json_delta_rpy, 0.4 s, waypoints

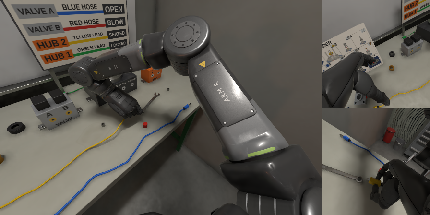R 506 -177 40, 16 -29 -94, -90 -44 -1, 4, tips 18 33 106, 18 59 108, 7 45 63, -10 42 56, -22 42 51. L 413 302 240, 5 -31 -95, -99 -17 0, 96, tips 15 12 123, 21 -106 124, 4 -106 125, -13 -107 122, -28 -104 102. Base. Head -33 36. Camera 157 -46 434, 56 -44 -70, -54 -84 10

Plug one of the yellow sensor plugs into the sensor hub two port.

{"right": {"position": {"x": 32.0, "y": -53.8, "z": 6.9}, "rotation": {"roll": -2.2, "pitch": -1.3, "yaw": 18.6}, "grip": 0.00, "thumb": {"thumb_x": 1.0, "thumb_y": 5.9, "thumb_z": -4.0}, "index": {"index_x": 1.0, "index_y": -7.1, "index_z": -3.1}, "middle": {"middle_x": 0.0, "middle_y": 0.0, "middle_z": -0.1}, "ring": {"ring_x": -0.2, "ring_y": 1.1, "ring_z": -0.6}, "little": {"little_x": 0.4, "little_y": 0.0, "little_z": 0.0}}, "left": {"position": {"x": 0.0, "y": -0.1, "z": -0.1}, "rotation": {"roll": 0.1, "pitch": 0.0, "yaw": 0.0}, "thumb": {"thumb_x": -0.1, "thumb_y": 0.0, "thumb_z": 0.0}}, "base": {"forward": 0.1, "left": 0.0, "turn_left": 0.0}, "head": {"pan": 0.2, "tilt": 0.0}}
